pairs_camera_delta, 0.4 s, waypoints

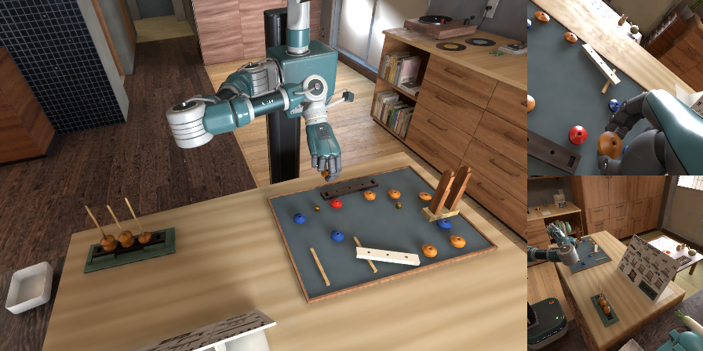R 177 -12 818, 7 77 64, 24 61 -76, 27, tips 15 25 124, 24 67 125, 6 68 125, -10 42 60, -21 40 54. Base. Camera 1444, -6 -77 -64

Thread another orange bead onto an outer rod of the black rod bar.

position x=-98 y=+3 z=-33 rotation rx=-0.4 ry=+0.3 rz=+0.3 grip=-15 thumb thumb_x=+1 thumb_y=+7 thumb_z=-1 index index_x=-1 index_y=-5 index_z=-1 middle middle_x=+0 middle_y=-2 middle_z=-1 ring ring_x=+0 ring_y=+1 ring_z=-3 little little_x=+0 little_y=+1 little_z=-2 | base forward=+0 left=+0 turn_left=+0.0
